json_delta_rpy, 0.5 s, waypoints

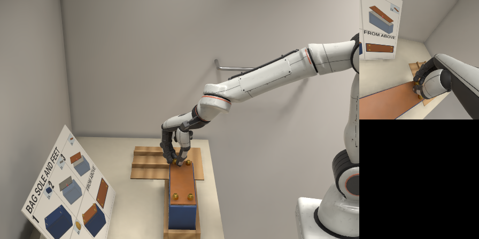R 597 -86 141, 1 0 -100, 80 -59 1, 10, tips 21 50 177, 34 82 178, 9 81 179, -14 57 94, -30 55 85. Base. Camera 431 1058 862, 12 -89 -45, -99 -16 4

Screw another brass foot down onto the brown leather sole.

{"arm": {"position": {"x": 2.6, "y": 1.1, "z": -2.5}, "rotation": {"roll": 0.4, "pitch": -0.1, "yaw": -47.8}, "grip": 0.00, "thumb": {"thumb_x": 3.8, "thumb_y": 27.7, "thumb_z": -10.5}, "index": {"index_x": -2.9, "index_y": -13.0, "index_z": -4.9}, "middle": {"middle_x": -1.0, "middle_y": -13.6, "middle_z": -7.1}, "ring": {"ring_x": 0.1, "ring_y": -0.1, "ring_z": -6.6}, "little": {"little_x": 0.8, "little_y": 1.1, "little_z": -6.2}}, "base": {"forward": -0.2, "left": 0.0, "turn_left": 0.0}}
